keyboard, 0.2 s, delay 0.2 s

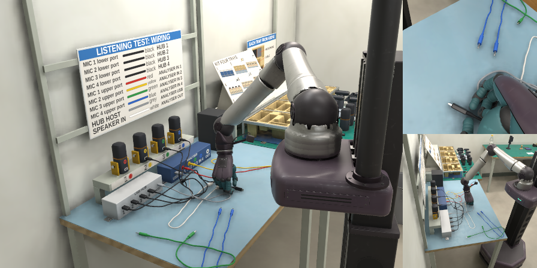R 88 727 1331, 26 95 20, -35 28 -89, 6, tips 18 32 106, 18 62 108, 7 43 75, -10 40 66, -21 39 60. Base. Camera 729, -2 35 94, 100 4 0

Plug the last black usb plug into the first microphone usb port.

> x6 index 0 -3 0
